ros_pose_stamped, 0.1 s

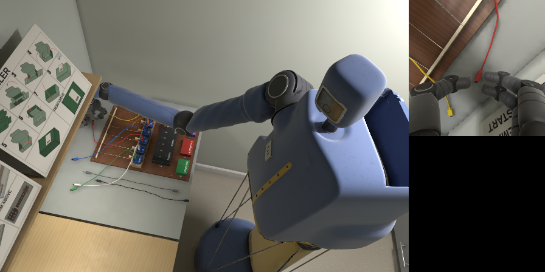R 893 -597 36, 5 -3 -100, 90 42 3, 19, tips 0 -22 158, 15 20 160, -15 20 160. Base. Camera 511 478 1557, -13 -54 -83, -99 5 12
pose: {position: {x: 0.8932, y: -0.5973, z: 0.0358}, orientation: {x: 0.536, y: 0.844, z: -0.002, w: 0.029}}
gripper: {position: 0.0193}
thumb: {thumb_x: 0.0000, thumb_y: -0.0216, thumb_z: 0.1585}
index: {index_x: 0.0152, index_y: 0.0203, index_z: 0.1599}
middle: {middle_x: -0.0152, middle_y: 0.0202, middle_z: 0.1601}
base: {forward: 0.0000, left: 0.0000, turn_left: 0.000}

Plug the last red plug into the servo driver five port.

pose: {position: {x: 0.8926, y: -0.5966, z: 0.0284}, orientation: {x: 0.537, y: 0.844, z: 0.002, w: 0.002}}
gripper: {position: 0.0191}
thumb: {thumb_x: 0.0000, thumb_y: -0.0217, thumb_z: 0.1585}
index: {index_x: 0.0152, index_y: 0.0203, index_z: 0.1598}
base: {forward: 0.0000, left: 0.0001, turn_left: 0.000}
